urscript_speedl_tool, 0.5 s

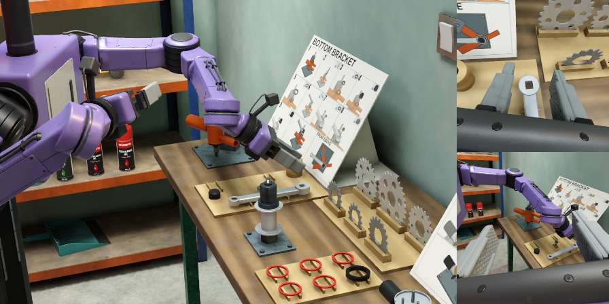R -196 430 1304, 26 7 96, 93 -29 -23, 94. L 128 693 1591, 78 62 5, 6 0 -100, 46. Camera 1645, -1 38 92, 100 4 0

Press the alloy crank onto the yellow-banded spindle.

speedl(in_tool([0.000, 0.000, 0.000, 0.00, 0.00, 0.00]), a=5) # right
rq_move(0) # right
speedl(in_tool([-0.009, 0.000, 0.009, 0.09, 0.05, -0.06]), a=5) # left
rq_move(130) # left
